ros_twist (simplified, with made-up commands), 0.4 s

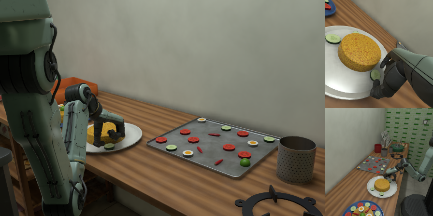R 512 152 25, 0 0 -100, 98 -22 0, 28, tips 22 23 129, 22 89 131, 8 53 89, -13 48 80. Base. Camera -354 -586 547, 82 47 -33, 49 -87 -4

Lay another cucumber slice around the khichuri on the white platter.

twist: {linear: {x: 0.000, y: 0.003, z: -0.033}, angular: {x: 0.00, y: 0.00, z: -0.26}}
gripper: {position: 0.024}
thumb: {thumb_x: 0.000, thumb_y: 0.011, thumb_z: 0.000}
index: {index_x: 0.003, index_y: -0.013, index_z: 0.000}
middle: {middle_x: 0.000, middle_y: 0.000, middle_z: 0.000}
ring: {ring_x: 0.000, ring_y: 0.000, ring_z: 0.000}
cmd_vel: {linear: {x: 0.000, y: 0.000}, angular: {z: 0.000}}
